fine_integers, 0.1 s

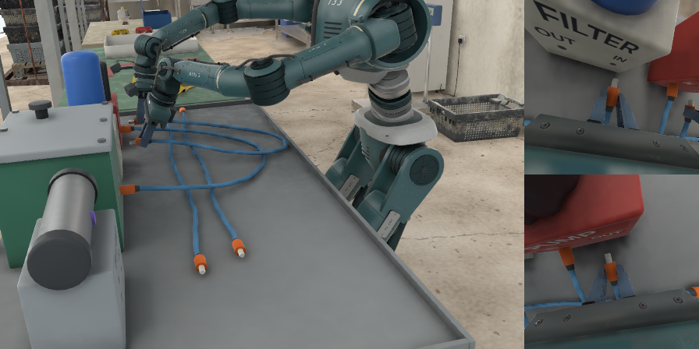R 617 -236 59, 22 6 -97, 1 -100 -5, 18. L 614 -22 60, 44 -20 -87, 1 -97 23, 18. Base. Camera 609 1395 518, -20 -90 -38, -97 23 -4
61709,-23589,5870,-30661,-62,-3492,1818,61402,-2237,5996,28394,887,6606,1806,0,0,0

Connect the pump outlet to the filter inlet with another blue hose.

62895,-24346,5945,-30669,-79,-3512,146,62506,-1580,5664,28394,930,6591,0,-5,-4,-1
